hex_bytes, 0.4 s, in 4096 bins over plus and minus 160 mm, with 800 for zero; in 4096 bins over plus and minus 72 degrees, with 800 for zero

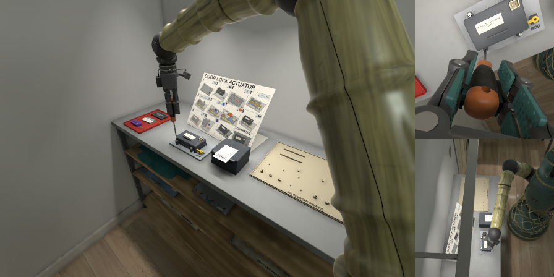R -145 294 674, 1 100 0, 17 0 -98, 30. Base. Camera 490, 0 55 83, 100 0 0

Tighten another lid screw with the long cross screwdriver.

7E47F37897FE802565FF5800800800
